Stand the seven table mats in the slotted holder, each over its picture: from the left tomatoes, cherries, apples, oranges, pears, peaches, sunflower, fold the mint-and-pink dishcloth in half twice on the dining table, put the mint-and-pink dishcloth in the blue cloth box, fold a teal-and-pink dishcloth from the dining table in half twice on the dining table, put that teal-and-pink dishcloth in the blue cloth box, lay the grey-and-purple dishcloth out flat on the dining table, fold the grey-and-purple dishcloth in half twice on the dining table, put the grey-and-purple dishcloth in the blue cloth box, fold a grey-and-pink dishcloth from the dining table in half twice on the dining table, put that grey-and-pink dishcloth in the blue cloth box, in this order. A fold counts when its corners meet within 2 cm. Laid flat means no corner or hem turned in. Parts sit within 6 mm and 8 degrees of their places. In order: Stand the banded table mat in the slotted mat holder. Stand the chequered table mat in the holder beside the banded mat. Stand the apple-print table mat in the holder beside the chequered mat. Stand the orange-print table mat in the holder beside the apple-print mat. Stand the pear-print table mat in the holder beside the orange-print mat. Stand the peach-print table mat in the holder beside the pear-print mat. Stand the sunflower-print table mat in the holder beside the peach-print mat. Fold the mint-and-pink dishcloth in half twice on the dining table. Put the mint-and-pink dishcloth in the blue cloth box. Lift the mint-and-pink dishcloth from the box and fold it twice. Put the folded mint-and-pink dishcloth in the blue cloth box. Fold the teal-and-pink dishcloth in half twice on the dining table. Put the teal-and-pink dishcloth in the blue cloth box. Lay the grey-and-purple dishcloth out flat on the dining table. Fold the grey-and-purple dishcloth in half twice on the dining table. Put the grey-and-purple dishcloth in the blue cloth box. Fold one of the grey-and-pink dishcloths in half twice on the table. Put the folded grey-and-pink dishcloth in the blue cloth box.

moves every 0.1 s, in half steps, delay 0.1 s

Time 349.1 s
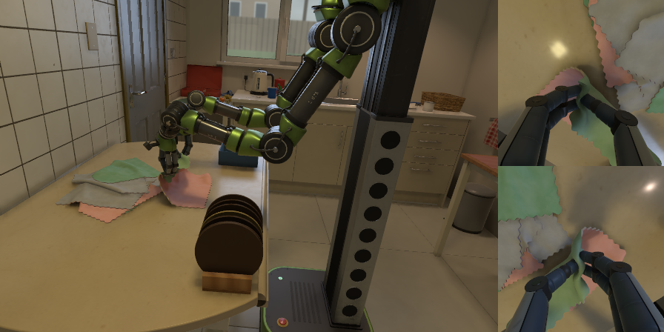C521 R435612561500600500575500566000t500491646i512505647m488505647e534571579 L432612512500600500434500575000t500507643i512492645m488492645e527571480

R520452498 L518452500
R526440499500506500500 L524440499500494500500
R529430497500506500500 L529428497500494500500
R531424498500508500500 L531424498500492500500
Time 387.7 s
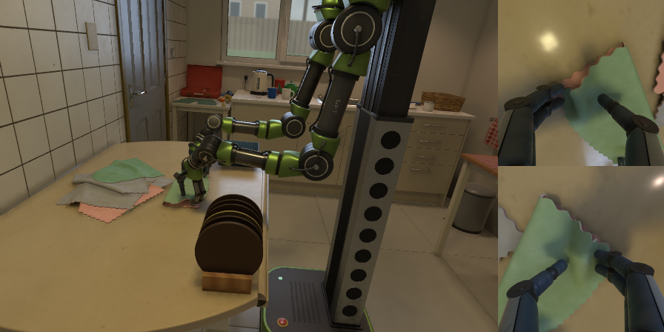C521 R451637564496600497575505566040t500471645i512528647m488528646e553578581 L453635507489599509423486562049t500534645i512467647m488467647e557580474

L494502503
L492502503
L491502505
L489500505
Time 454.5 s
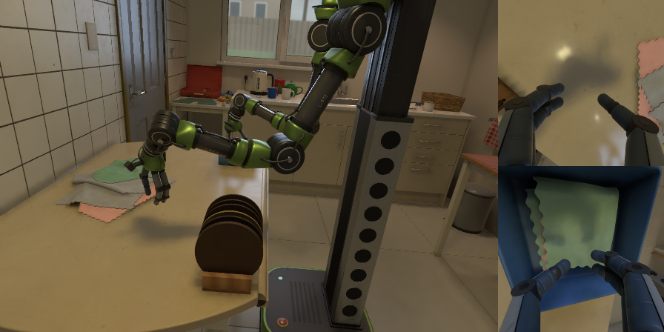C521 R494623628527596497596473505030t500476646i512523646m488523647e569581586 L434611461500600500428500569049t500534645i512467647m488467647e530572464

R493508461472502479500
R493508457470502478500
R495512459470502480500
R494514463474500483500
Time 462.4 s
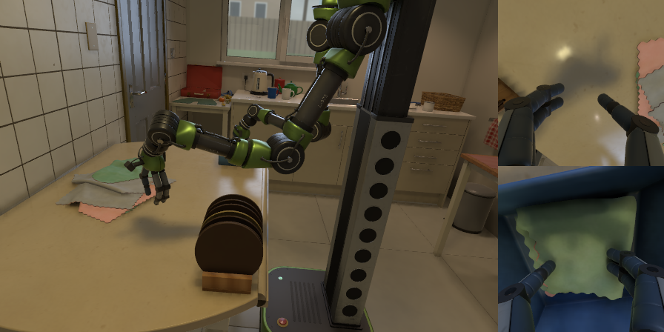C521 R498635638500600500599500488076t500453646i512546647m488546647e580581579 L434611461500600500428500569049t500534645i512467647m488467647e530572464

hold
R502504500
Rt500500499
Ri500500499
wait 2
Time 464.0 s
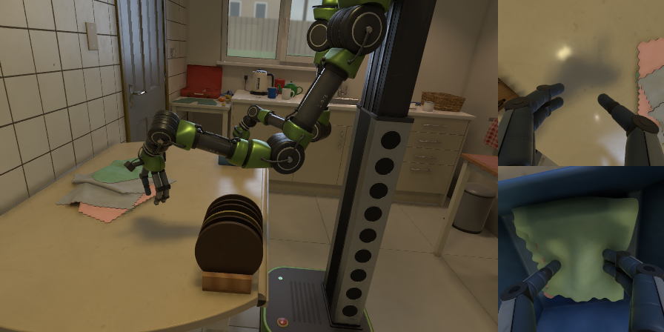C521 R498635638500600500599500488059t500463646i512538647m488539647e580581579 L434611461500600500428500569049t500534645i512467647m488467647e530572464

Rt500505500i500495500m500495500
Rt500505500i500495500m500495500
Rt500506500i500495500m500495500
Rt500506500i500495500m500495500
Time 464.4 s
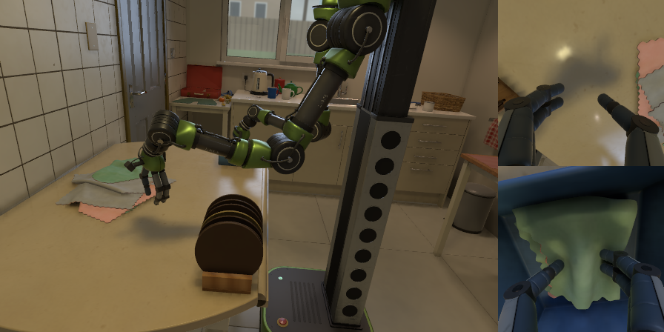C521 R498635638500600500599500488050t500467646i512534647m488535647e580581579 L434611461500600500428500569049t500534645i512467647m488467647e530572464

Rt500506499i500495500m500495500
Rt500506499i500495500m500495500
Rt500506500i500495500m500495500
Ri500495500m500495500
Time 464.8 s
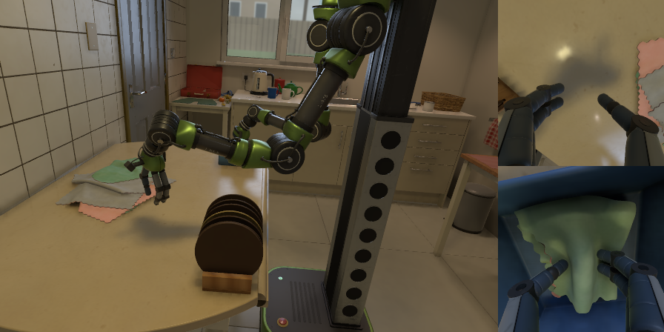C521 R498635638500600500599500488040t500474645i512530647m488530647e580581579 L434611461500600500428500569049t500534645i512467647m488467647e530572464

Rt500505500i500495500m500495500
Rt500506500i500495500m500495500
Rt500506500i500495500m500495500
Rt500505500i500495500m500495500
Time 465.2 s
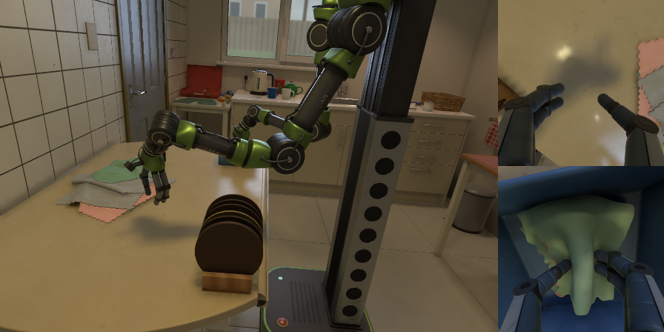C521 R498635638500600500599500488029t500479646i512526647m488526647e580581579 L434611461500600500428500569049t500534645i512467647m488467647e530572464

Rt500506500i500495500m500495500
Rt500506500i500495500m500495500
Rt500506500i500494500m500495500
Rt500506500i500494500m500495500
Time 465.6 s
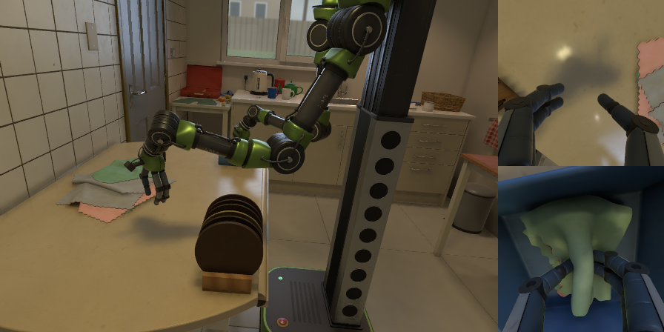C521 R498635638500600500599500488020t500485646i512522647m488521647e580581579 L434611461500600500428500569049t500534645i512467647m488467647e530572464

Rt500506500i500494500m500495500
Rt500507499i500494499m500494500
Rt500502499i500493499m500494500
Ri500493499m500493499
Ri500493499m500493499
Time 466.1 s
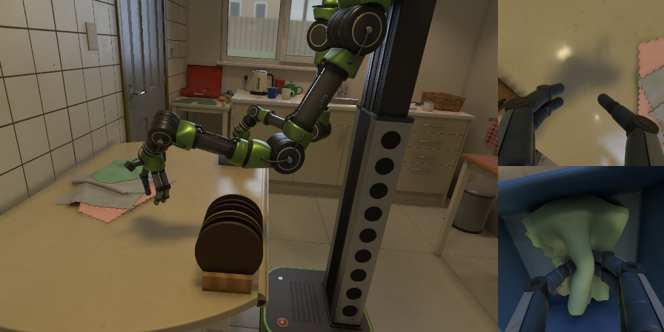C521 R498635638500600500599500488013t500486646i512517647m488516648e580581579 L434611461500600500428500569049t500534645i512467647m488467647e530572464

Ri500496499m500492499
Rt500503499i500497499m500497499
Rt500513494i500490496m500491496
Rt500522489i500483493m500483493
Rt500528484i500478490m500478490
hold
hold
Rt500525486i500480492
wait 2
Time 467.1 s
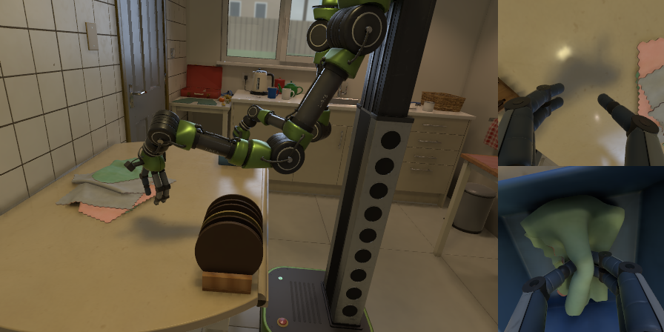C521 R498635638500600500599500488008t500489645i512514646m488514646e580581579 L434611461500600500428500569049t500534645i512467647m488467647e530572464

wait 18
R502500498
R502496498
R502486498
R502478500
R502468500
R502462500
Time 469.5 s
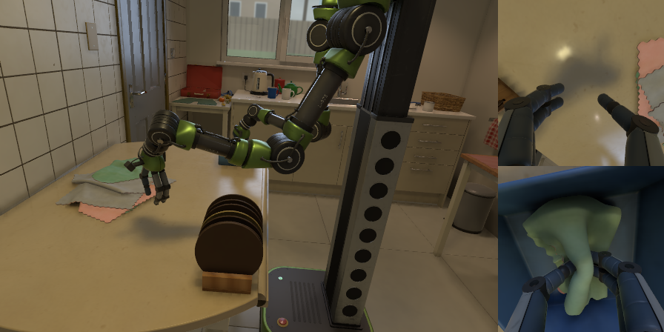C521 R498633638500600500599500488008t500489645i512514646m488514646e580581579 L434611461500600500428500569049t500534645i512467647m488467647e530572464

R500454500
R500448498500498500500
R500434498500496500500
R500422496500492500500
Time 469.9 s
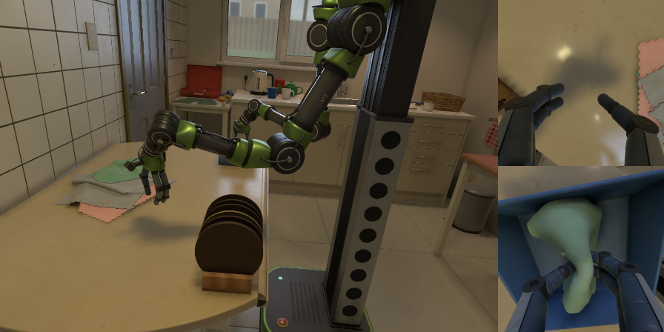C521 R498624637500600500599500489008t500489645i512514646m488514646e579581579 L434611461500600500428500569049t500534645i512467647m488467647e530572464

R499412494500490500500
R497408492500488500500
R494410479500484500500
R488418466500480500500
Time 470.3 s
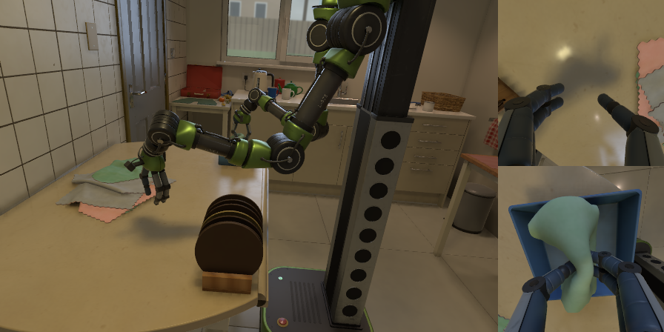C521 R497610636500600500600500495008t500489645i512514646m488514646e577581582 L434611461500600500428500569049t500534645i512467647m488467647e530572464

R481438439500472500500
R474458418498464500500
R467478403498458500500
R464492397498456500500
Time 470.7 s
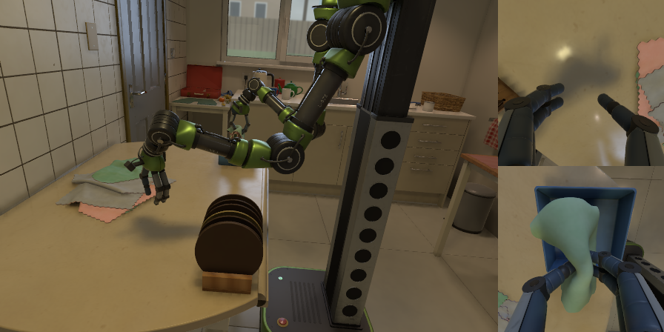C521 R493600626500600500599500512008t500489645i512514646m488514646e575581583 L434611461500600500428500569049t500534645i512467647m488467647e530572464

R464498395500456500500
R464500395500456502500
R464502395498456502500
R464502395498456502500
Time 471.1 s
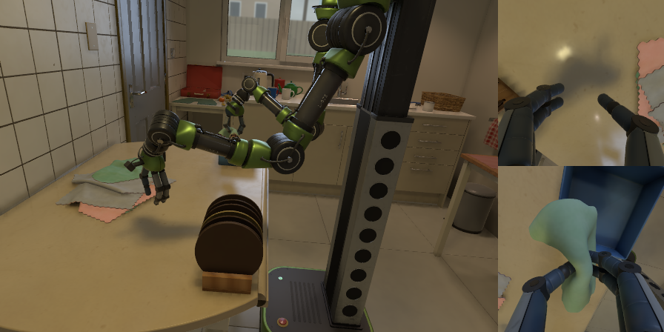C521 R487600608500600501593500537008t500489645i512514646m488514646e574581583 L434611461500600500428500569049t500534645i512467647m488467647e530572464

R464504395498456500500
R466508395498458500500
R468512399498458500500
R469514404498460502500
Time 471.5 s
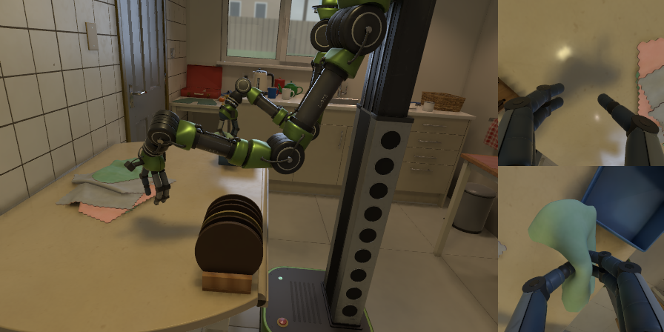C521 R479601588501600501579499562008t500489645i512514646m488514646e570581583 L434611461500600500428500569049t500534645i512467647m488467647e530572464

R473518410498460502500
R476522416498464502500
R479524421498464502500
R481528423498466500500
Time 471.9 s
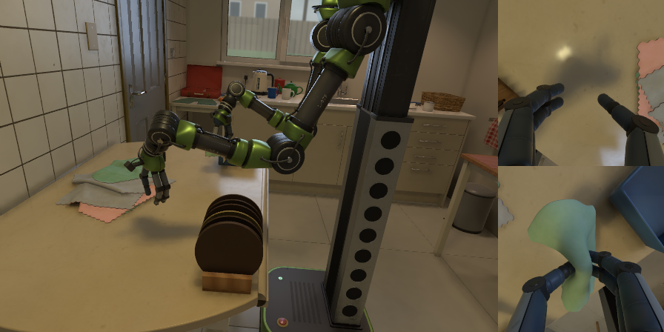C521 R475604575500600501565500576008t500489645i512514646m488514646e566580582 L434611461500600500428500569049t500534645i512467647m488467647e530572464

R481530425500466500500
R481532425500466500500
R481534425498464502500
R481534425498464502500
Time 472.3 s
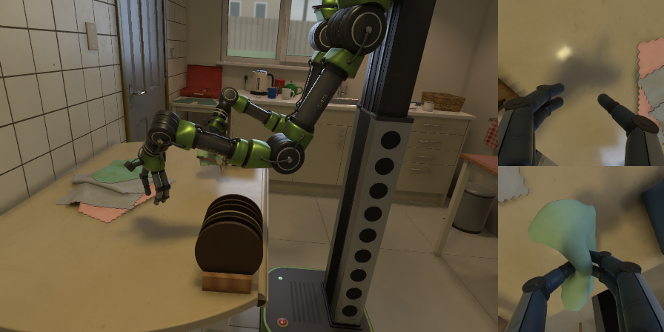C521 R471611560500600501546499589007t500489645i512514646m488514646e562580581 L434611461500600500428500569049t500534645i512467647m488467647e530572464

R481534427498466502500
R481534425500466500500
R481534425498466500500
R481534427498466500500
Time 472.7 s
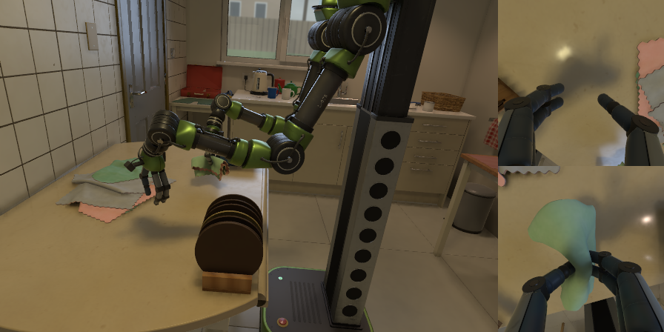C521 R468616549500600501529499596007t500489645i512514646m488514646e555579578 L434611461500600500428500569049t500534645i512467647m488467647e530572464

R484532434498468502500
R485528440500472502500
R491520455500478502500
R494512469500486500500
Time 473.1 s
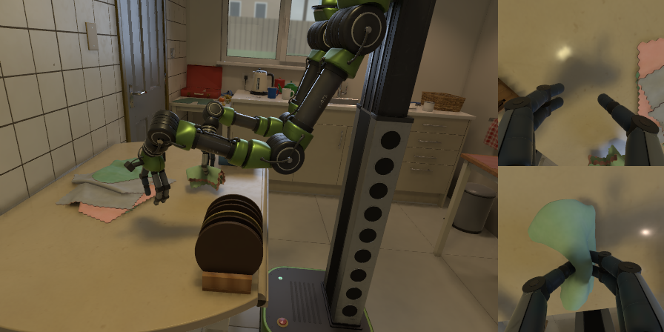C521 R464622536500600501510499599007t500490645i512514646m488514646e549577575 L434611461500600500428500569049t500534645i512467647m488467647e530572464

R498506486498492500500
hold
R502500500
hold
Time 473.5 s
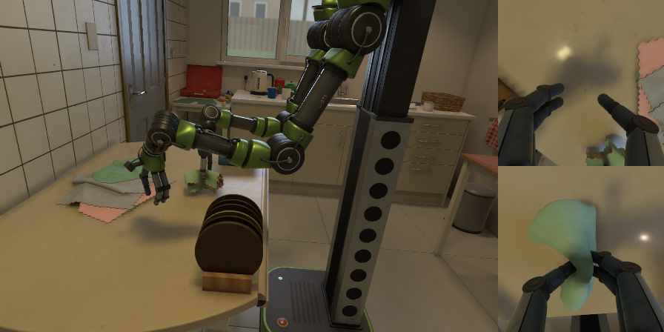C521 R463623534500600500507500600007t500490645i512514646m488514646e548576574 L434611461500600500428500569049t500534645i512467647m488467647e530572464

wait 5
R502500504
R503502508498498502500
R502506514496498502500
R504510521492498501500
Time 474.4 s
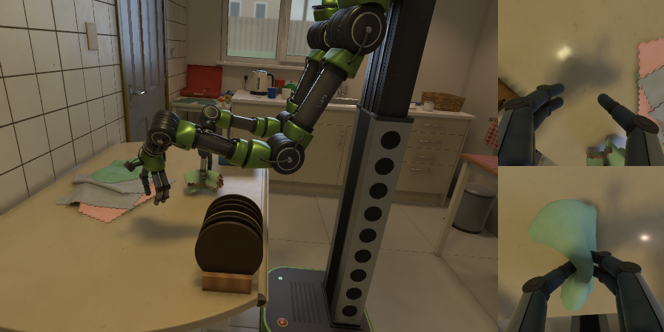C521 R464624535500600499507501600007t500490645i512514646m488514646e549576574 L434611461500600500428500569049t500534645i512467647m488467647e530572464

R503514525492500501500
R505516527492500501500
R503516525494500501500
R503516523
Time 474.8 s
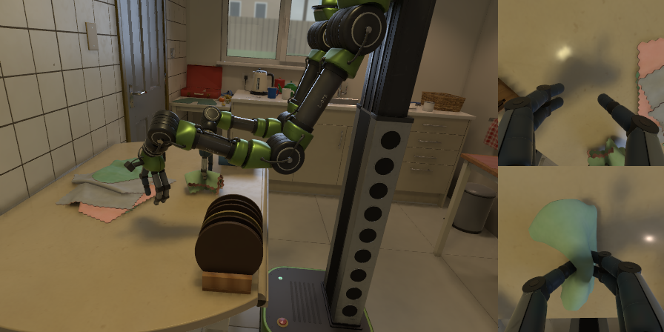C521 R464626539499600495507505600007t500489645i512514646m488514646e550577576 L434611461500600500428500569049t500534645i512467647m488467647e530572464

R502516518
R502516516502500500500
R503516510504498500500
R502518504506498501500
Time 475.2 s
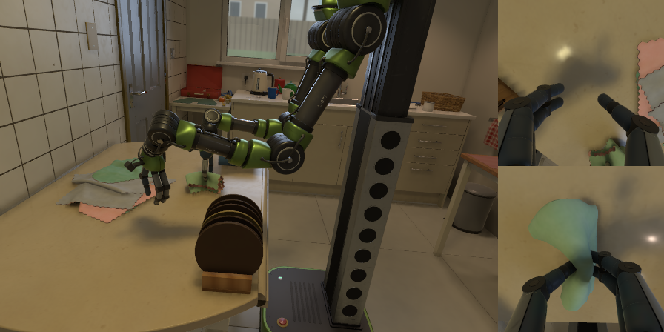C521 R464629542499600494507506600007t500489645i512514646m488514646e551577577 L434611461500600500428500569049t500534645i512467647m488467647e530572464

R502518498506498499500
R501518494506500499500
R501516492506500501500
R503516492504500500500
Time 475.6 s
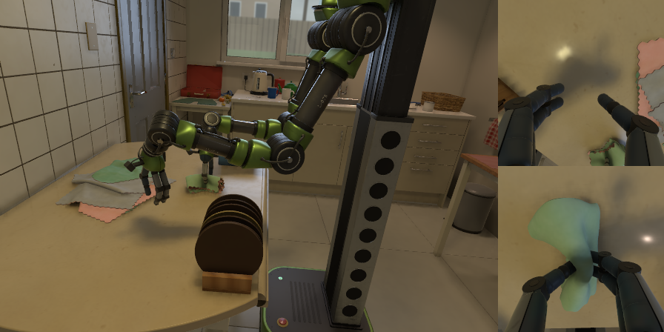C521 R464632541500600498507502600007t500489645i512514646m488514646e550577576 L434611461500600500428500569049t500534645i512467647m488467647e530572464

R503512494
R502512496502500500500
R502510498
R502510500
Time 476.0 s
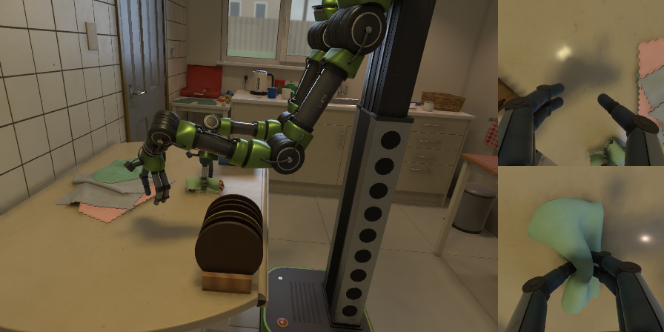C521 R464635540500600500507500600007t500490645i512514646m488514646e550577576 L434611461500600500428500569049t500534645i512467647m488467647e530572464

R502508500
R502508500
hold
hold
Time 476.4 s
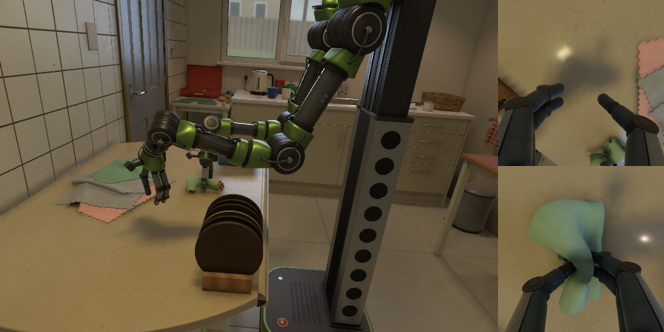C521 R464635540500600500507500600007t500490644i512514646m488514646e550577576 L434611461500600500428500569049t500534645i512467647m488467647e530572464

hold
Rt500520489i500485493m500485493
Rt500498498i500503499m500503499
Rt500473501i500524501m500524501
Rt500465502i500531501m500531501
Rt500463500i500532500m500533500
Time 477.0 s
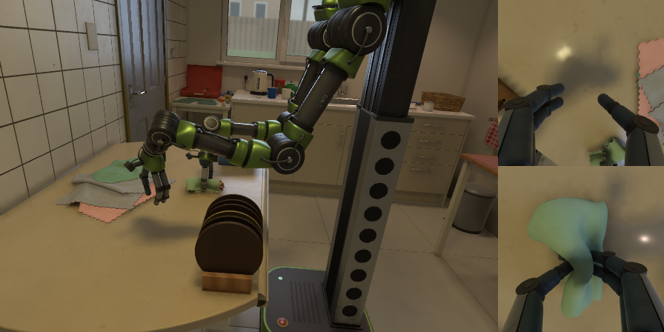C521 R464636540500600500507500600056t500463646i512536647m488536647e550577576 L434611461500600500428500569049t500534645i512467647m488467647e530572464

Rt500482499i500525498m500525498
Rt500494500i500517498m500517498
Rt500501500
Ri500500501m500497501
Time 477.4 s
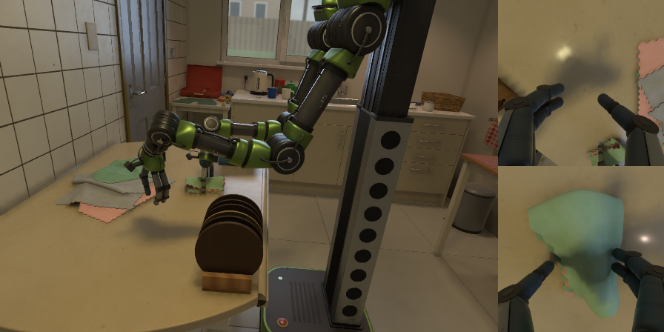C521 R464636540500600500507500600087t500452645i512556645m488556645e550577576 L434611461500600500428500569049t500534645i512467647m488467647e530572464

Rt500501500i500492501m500491501
Ri500491501
Ri500493501m500494501
Ri500495501
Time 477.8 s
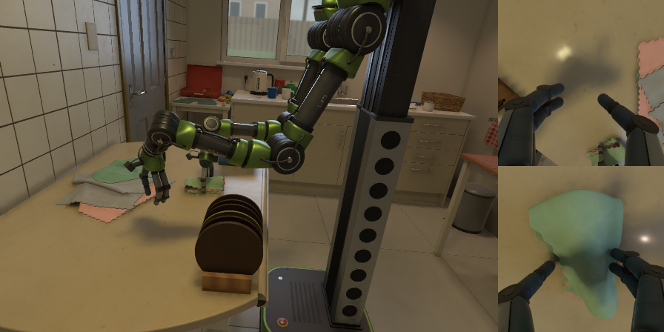C521 R464636540500600500507500600079t500452645i512548646m488548646e550577576 L434611461500600500428500569049t500534645i512467647m488467647e530572464

Rm500497500
Rm500498500
Ri500498500
Ri500499500
Rm500501500
R502496500i500501500
R502494502
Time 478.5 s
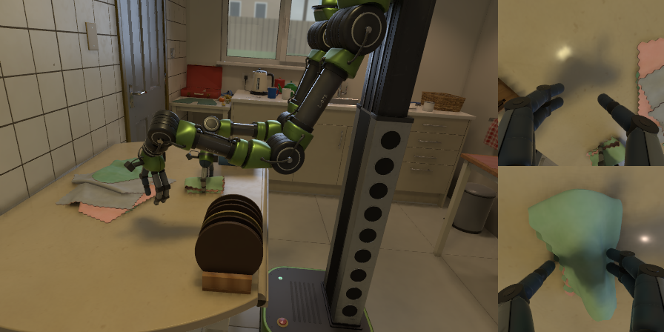C521 R464636540500600500507500600076t500453645i512545647m488546646e550577576 L434611461500600500428500569049t500534645i512467647m488467647e530572464

R502488502
R502482504
R501474506
R503470508
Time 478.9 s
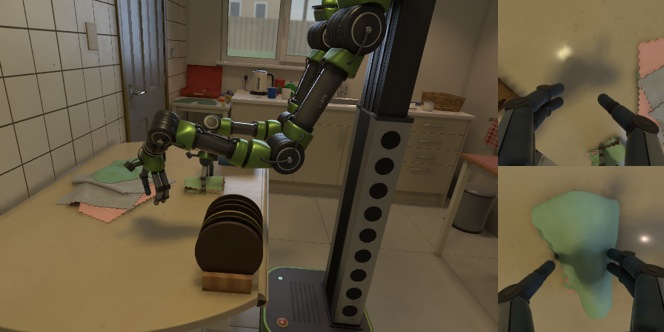C521 R464634541500600500507500600076t500453645i512546647m488546646e550577576 L434611461500600500428500569049t500534645i512467647m488467647e530572464

R503466506
R503462506
R502458504
R502456504
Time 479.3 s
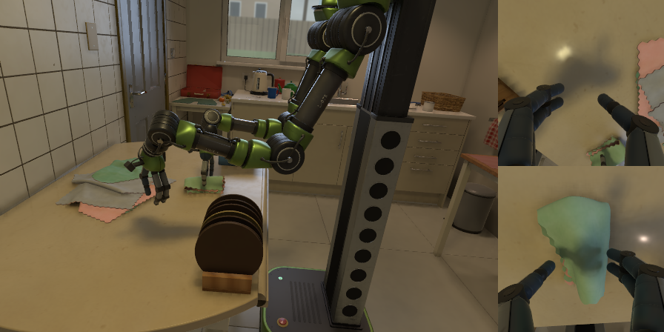C521 R464627542499600500507500600076t500453645i512546647m488546646e550577576 L434611461500600500428500569049t500534645i512467647m488467647e530572464

R502462504
R502470504
R502482502
R502490502
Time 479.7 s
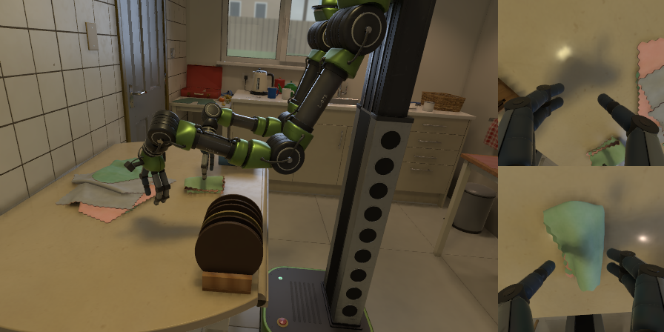C521 R464622542499600500507500600076t500453645i512546647m488546646e550577576 L434611461500600500428500569049t500534645i512467647m488467647e530572464

hold
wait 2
Rt500509500i500492500m500491500
R502500500t500512500i500488500m500488500
Rt500512500i500488500m500488500
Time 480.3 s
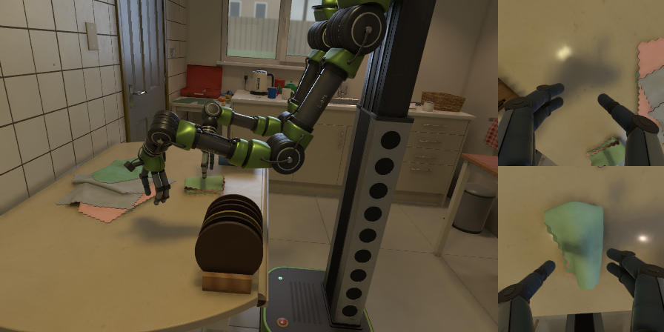C521 R464622542500600500507500600069t500457646i512542647m488542646e550577576 L434611461500600500428500569049t500534645i512467647m488467647e530572464

Rt500512500i500488500m500488500
Rt500505500i500496500m500496500
Rt500508499i500494499m500494500
Rt500503500i500496500m500497500
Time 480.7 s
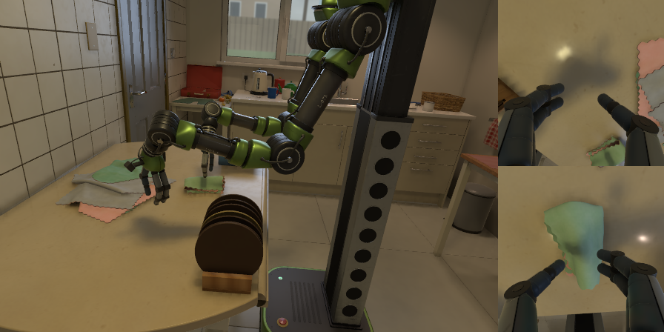C521 R464622542500600500507500600045t500469646i512531647m488531647e550577576 L434611461500600500428500569049t500534645i512467647m488467647e530572464

Rt500505500i500495500m500495500
Rt500504499i500496499m500496499
Rt500515495i500489497m500488497
Rt500503500i500497500m500498500
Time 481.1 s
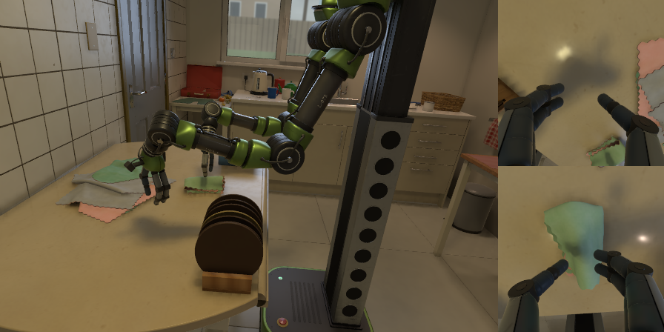C521 R464622542500600500507500600034t500475645i512526646m488526646e550577576 L434611461500600500428500569049t500534645i512467647m488467647e530572464

Rt500509498i500492499m500493499
R502500500t500493503i500504502m500504502
R502502500i500504501
R502504500
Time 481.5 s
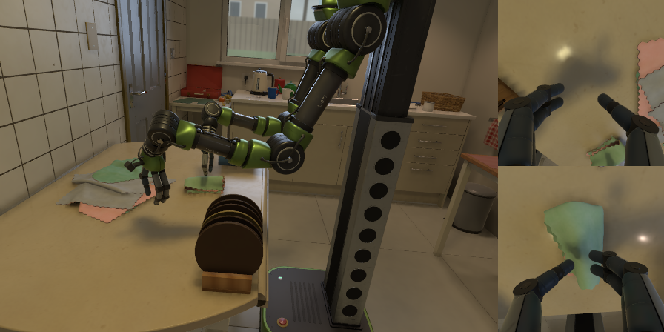C521 R464622542500600500507500600028t500477645i512522646m488523646e550577576 L434611461500600500428500569049t500534645i512467647m488467647e530572464

R502504502
R502506502m500501500
R502508502t500499500
R502512500
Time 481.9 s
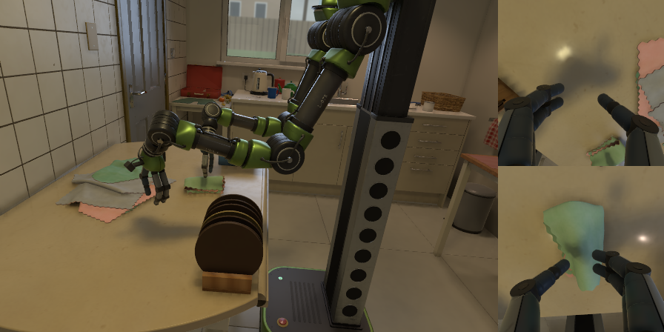C521 R464623542500600500507500600033t500475646i512525647m488525647e550577576 L434611461500600500428500569049t500534645i512467647m488467647e530572464

R502516500
R502520500
R502522500
R502522500
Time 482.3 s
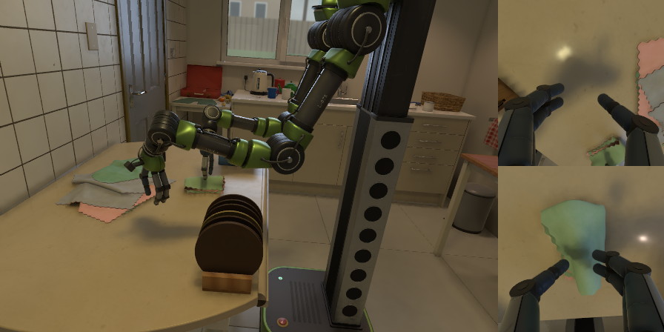C521 R464626542500600500507500600034t500474646i512525647m488525647e550577576 L434611461500600500428500569049t500534645i512467647m488467647e530572464

R502520500
R502522500
R502520500
R502520500
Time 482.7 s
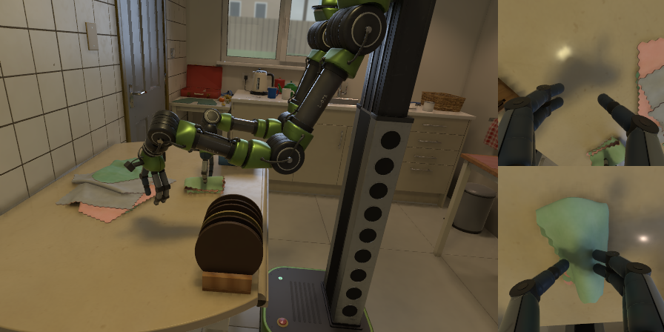C521 R464630542500600500507500600034t500474646i512525647m488525647e550577576 L434611461500600500428500569049t500534645i512467647m488467647e530572464

R502520500
R502520500
R502518500
R502516500
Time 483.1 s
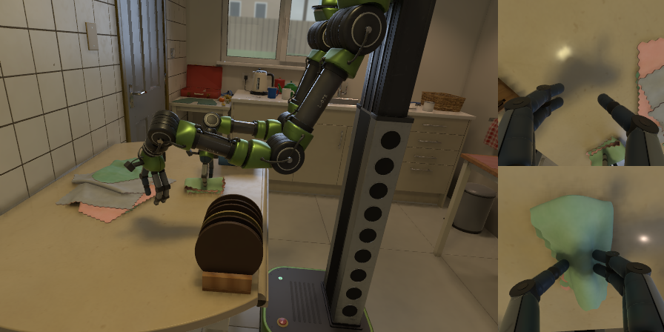C521 R464634542500600500507500600034t500474646i512525647m488525647e550577576 L434611461500600500428500569049t500534645i512467647m488467647e530572464

R502512500
R502510500
R502508500
R502506502
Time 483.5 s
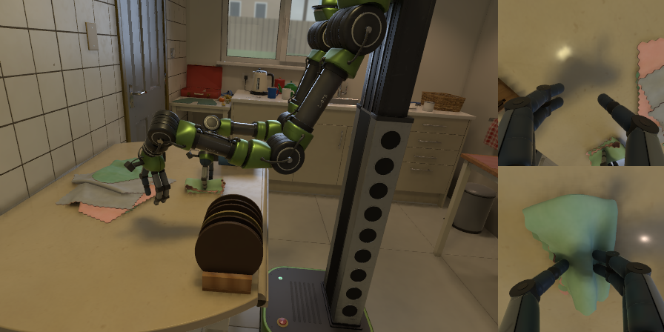C521 R464636542500600500507500600034t500474646i512525647m488525647e550577576 L434611461500600500428500569049t500534645i512467647m488467647e530572464

hold
hold
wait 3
R502504502t500491500i500510500m500510500
Rt500481499i500521499m500521499
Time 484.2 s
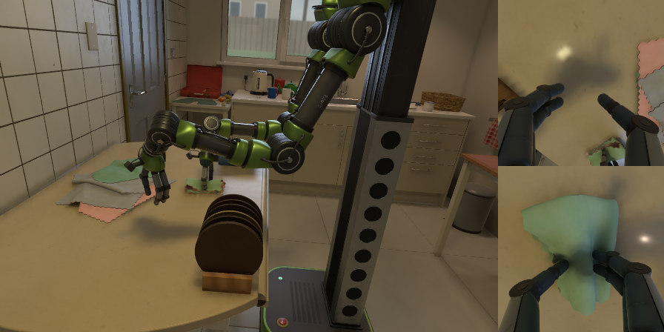C521 R464636542500600500507500600037t500472646i512526647m488526647e550577576 L434611461500600500428500569049t500534645i512467647m488467647e530572464

R502506502t500470498i500532498m500532498
Rt500468497i500534497m500534497
Rt500476497i500528496m500528496
Rt500497501i500518497m500518497
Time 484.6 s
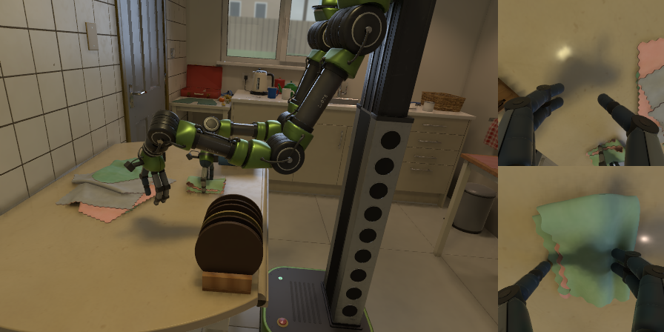C521 R464637542500600500507500600106t500438643i512561645m488561645e550577576 L434611461500600500428500569049t500534645i512467647m488467647e530572464

Rt500507502
R502498500t500509502i500502500m500502500
Ri500497501m500496501
R502498500i500493502m500493502
